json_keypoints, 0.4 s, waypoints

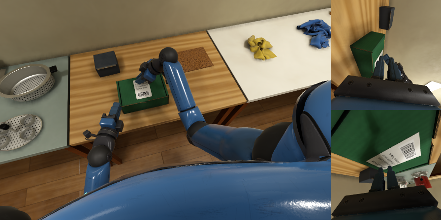R 600 -25 107, 28 58 -77, -90 43 0, 13. L 459 95 134, 92 -33 -22, 21 -7 98, 15. Base. Camera 93 -17 732, 44 -12 -89, -27 -96 0
{"right": {"points": [566.3, -94.3, 199.4, 614.6, -31.9, 107.5, 584.9, -17.8, 107.4]}, "left": {"points": [348.6, 134.2, 160.2, 462.7, 93.9, 151.3, 455.4, 96.3, 116.9]}, "base": [0.0, 0.0, 0.000]}

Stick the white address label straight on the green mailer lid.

{"right": {"points": [537.4, -94.5, 191.4, 585.5, -32.0, 99.5, 555.8, -18.0, 99.4]}, "left": {"points": [346.3, 179.6, 175.2, 471.8, 160.6, 193.0, 452.4, 163.0, 105.2]}, "base": [0.2, -0.4, 0.000]}
